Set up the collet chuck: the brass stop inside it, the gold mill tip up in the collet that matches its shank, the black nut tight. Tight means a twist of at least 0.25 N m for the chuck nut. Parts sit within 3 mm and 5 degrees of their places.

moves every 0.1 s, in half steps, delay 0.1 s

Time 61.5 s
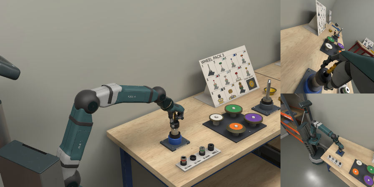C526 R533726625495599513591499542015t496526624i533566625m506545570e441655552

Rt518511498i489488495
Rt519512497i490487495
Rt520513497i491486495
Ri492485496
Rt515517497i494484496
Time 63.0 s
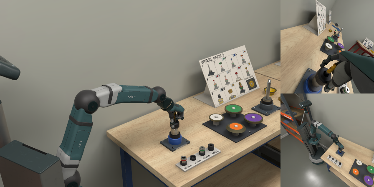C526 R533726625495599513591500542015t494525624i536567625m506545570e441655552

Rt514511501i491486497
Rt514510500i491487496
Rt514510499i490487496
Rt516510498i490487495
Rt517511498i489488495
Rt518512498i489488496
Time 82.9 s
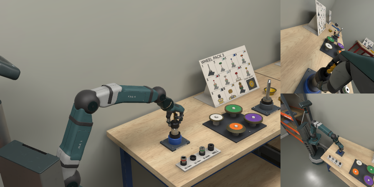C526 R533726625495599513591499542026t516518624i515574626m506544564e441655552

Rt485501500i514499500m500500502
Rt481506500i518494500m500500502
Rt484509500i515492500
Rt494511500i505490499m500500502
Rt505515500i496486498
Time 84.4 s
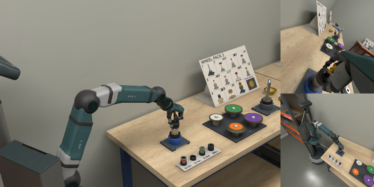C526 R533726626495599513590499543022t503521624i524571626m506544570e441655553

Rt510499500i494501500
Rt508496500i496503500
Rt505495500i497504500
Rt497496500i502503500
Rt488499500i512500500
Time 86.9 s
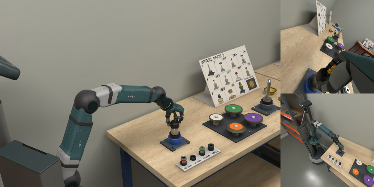C526 R533726625495599513590500543031t518515624i514577626m506544570e441655552

Rt479508500i520493500
Rt484510500i514491500
Rt495512500i504489499
Rt507515500i495485497
Rt512517499i491483496
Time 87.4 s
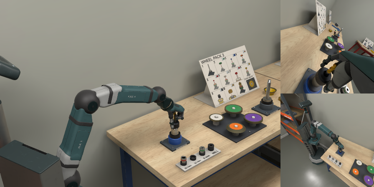C526 R533726625494599513591500542018t494523624i536568626m506544570e441655552

Rt514511500i491486496
Rt514511500
Rt515511499i490487496
Rt516511498i489487495
Rt518512497i489488495
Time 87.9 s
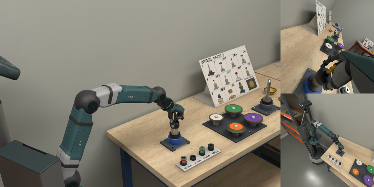C526 R533726625495599513591500542015t498525624i533566626m506544570e441655552

Rt519513497i489487495
Rt520514498i490486496
Rt520515497i491484496
Rt517517497
Rt509499500i495501500
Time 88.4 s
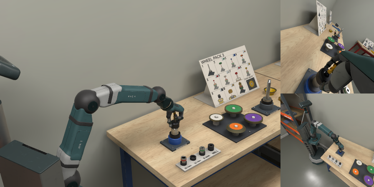C526 R533726625495599513590499543024t509519624i519573626m506544570e441655553

Rt508496500i497504500
Rt505495500i498504500
Rt495496500i504502500
Rt486500500i513499500
Rt479506500i519494500
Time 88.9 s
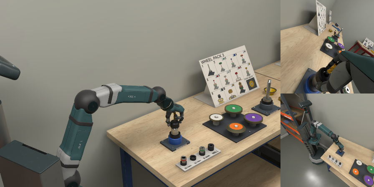C526 R533726625495599513591500542032t517514625i515577626m506544570e441655552

Rt481509500i518492500
Rt491511500i509491499
Rt503514500i499487498
Rt510517499i491483496
Rt514512500i491486497
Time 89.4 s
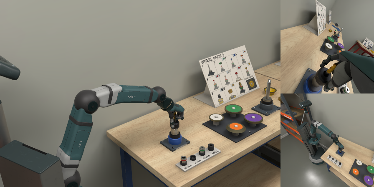C526 R533726625494599513591500542015t495525625i536566626m506544570e441655552

Rt514511500
Rt514511499i491487496
Rt515511499i489487496
Rt517512498i489487495
Rt518513497i489487495
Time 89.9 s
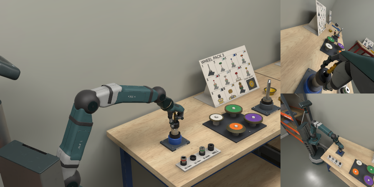C526 R533726625495599513590499543016t498524624i532567626m506544570e441655552

Rt520514497i490486495
Rt520515497i491485496
Rt520516497i493484496
Rt510517497
Rt508511498i498489498
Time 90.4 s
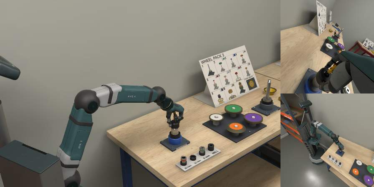C526 R533726625495599513590499543024t510519624i518573626m506544570e441655553

Rt508500500i497500500
Rt509495500i497505500
Rt505496500
hold
Rt498498500i501501499
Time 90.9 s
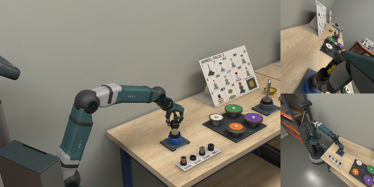C526 R533726625495599513590500543030t518515624i514577626m506544570e441655552

hold
Rt500501500i500501500
Rt499501500i500501500m500499503
Rm500499505
Rt499500500i501501500
R500486500t499488500i500513500m500500502
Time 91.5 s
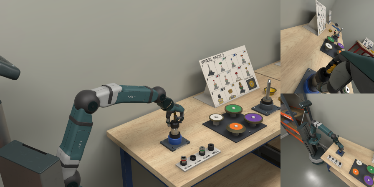C526 R533726625495599513591500542031t516515624i515579625m506543574e441655552

R500464500t499487500i500513500
R500440500
R500420500499500502500
R500408500
R498402499
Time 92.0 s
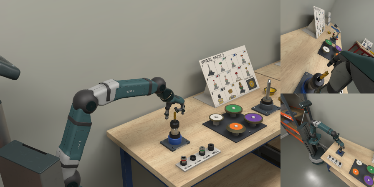C526 R533712625494599512591500542051t515502624i515592625m506543575e440654551

R489406492
R477416484
R475432480
R477450481
R484472488
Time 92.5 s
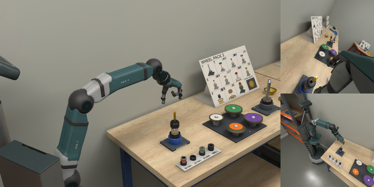C526 R529690621494599512591500542051t515501624i515592625m506543575e436653549

hold
hold
hold
hold
hold
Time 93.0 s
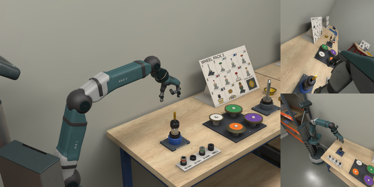C526 R527688620494599512591500542051t515501624i515592625m506543575e435652548

hold
hold
hold
hold
hold
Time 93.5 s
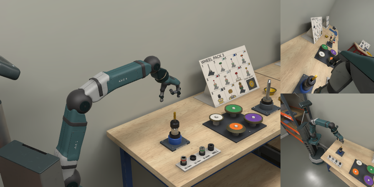C526 R527688620494599512591500542051t515501624i515592625m506543575e435652548

done
